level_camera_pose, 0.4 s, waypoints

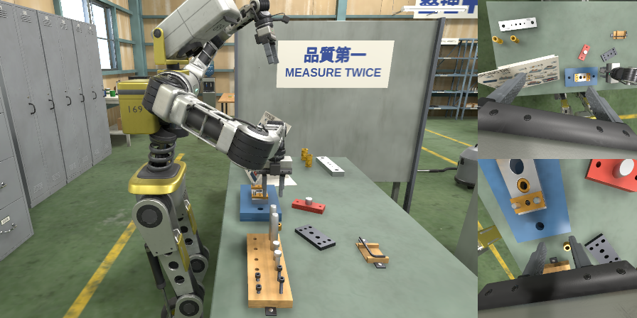R 111 406 921, 0 100 1, 100 0 -1, 42. L 136 -10 1254, 28 96 -8, -28 0 -96, 110. Base. Camera 509, 0 30 95, 100 0 0
R528602480500600501600500499042 L534497564528596492472500404110 B500500500

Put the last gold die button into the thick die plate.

R531613465500600500600501499042
